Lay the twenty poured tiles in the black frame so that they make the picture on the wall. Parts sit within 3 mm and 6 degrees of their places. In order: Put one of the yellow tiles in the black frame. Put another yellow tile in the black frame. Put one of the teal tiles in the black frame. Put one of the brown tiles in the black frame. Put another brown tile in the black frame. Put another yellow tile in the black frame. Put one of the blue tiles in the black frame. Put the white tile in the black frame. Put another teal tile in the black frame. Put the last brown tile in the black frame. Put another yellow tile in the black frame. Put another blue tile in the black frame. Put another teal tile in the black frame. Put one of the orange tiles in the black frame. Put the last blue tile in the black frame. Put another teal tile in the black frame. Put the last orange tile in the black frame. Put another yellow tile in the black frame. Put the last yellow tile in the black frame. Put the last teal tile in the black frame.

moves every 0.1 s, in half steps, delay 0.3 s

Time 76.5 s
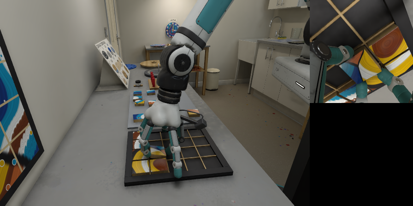C524 R498582355478597490403477491049t500468647i606465634m519527647r481527646l391465633e577446383

Rt500497500m502502500r497503500
Rt500497500r498502500
hold
Rt500498500i503499498l498499498
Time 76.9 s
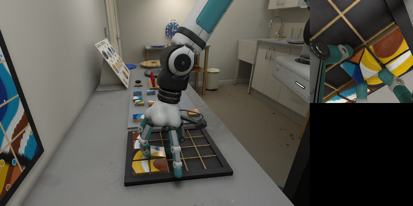C524 R498582355478597490403477491054t500466647i606465634m521529647r479529647l391465633e577446383

R501488502i505499496r500499500l497499497
R500470504i505499496l497499497
R492458529501500497500i504499497l497499497
R479460566504498494500i503499498m499499499l496499496
R466472598506496489500
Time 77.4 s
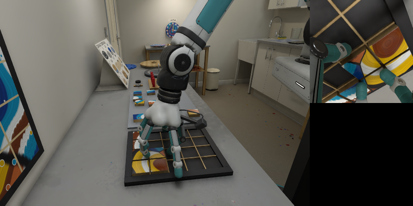C524 R498581355478597490403477491057t500464647i609464632m522530647r479530647l391464632e578444383

R458480616506496487500
R457486623507496486500l497499498
R457490625507494486500
R458494620507494486500l497499497
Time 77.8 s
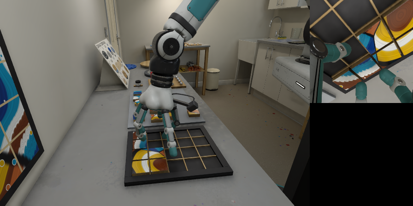C524 R491574373485599493402485488056t500464647i613463629m521529646r479529647l390465632e576444391

R460500615507496486500
R467508595506498489500
R478518569506498493500
R488522541505498496500
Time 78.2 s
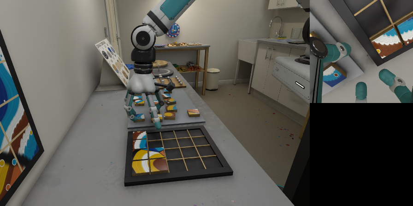C524 R483573396495600497401494484056t500464647i613463629m521529646r479529647l388464630e569452402

R497520519
R501512504
hold
hold
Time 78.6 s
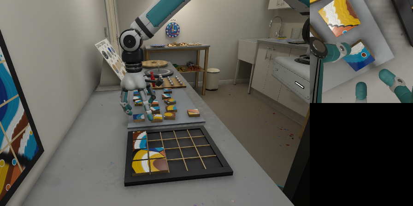C524 R479577409501600500402501483056t500464647i613463629m521529646r479529647l387463629e564458406

hold
R501510502
R501520502
R501524502
